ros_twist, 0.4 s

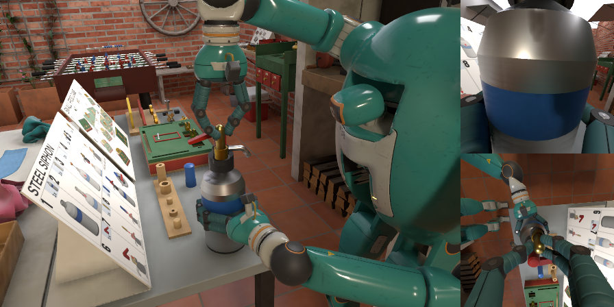R 467 38 296, 5 -1 -100, 100 4 5, 9, tips 0 -13 145, 12 13 147, -12 13 147. L 466 -28 96, 30 -95 0, -95 -30 0, 73, tips 0 45 145, 12 -45 146, -12 -45 146. Base. Camera 592 561 501, -23 -87 -43, -96 28 -4

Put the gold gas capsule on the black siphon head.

right_twist: {linear: {x: 0.000, y: 0.000, z: -0.002}, angular: {x: 0.00, y: 0.00, z: 0.00}}
right_gripper: {position: 0.017}
right_thumb: {thumb_x: 0.000, thumb_y: -0.012, thumb_z: 0.001}
right_index: {index_x: 0.000, index_y: 0.015, index_z: 0.001}
right_middle: {middle_x: 0.000, middle_y: 0.015, middle_z: 0.001}
left_twist: {linear: {x: 0.000, y: 0.000, z: 0.000}, angular: {x: 0.00, y: 0.00, z: 0.00}}
left_gripper: {position: 0.058}
left_thumb: {thumb_x: 0.000, thumb_y: 0.000, thumb_z: 0.000}
left_index: {index_x: 0.000, index_y: 0.000, index_z: 0.000}
left_middle: {middle_x: 0.000, middle_y: 0.000, middle_z: 0.000}
cmd_vel: {linear: {x: 0.000, y: 0.000}, angular: {z: 0.000}}
